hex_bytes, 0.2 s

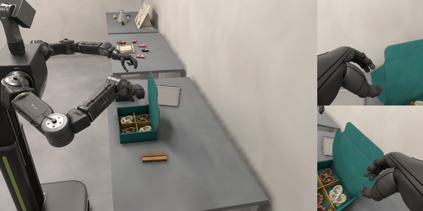R -90 656 1082, 2 95 33, 75 -23 62, 21, tips 13 22 104, 20 56 105, 6 56 105, -8 34 56, -18 33 50. L -144 658 1426, 41 70 -58, -91 39 -16, 37, tips 13 -14 105, 20 -62 106, 5 -65 106, -8 -34 55, -18 -33 50. Base. Camera 945, 1 54 84, 100 -3 0

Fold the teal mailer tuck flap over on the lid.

8629CE73B79079398ABB980080080080080080080080080080080080080080080070E79D8D98758806DAAE98007ED80180082E801800800800800800800800800800800800800
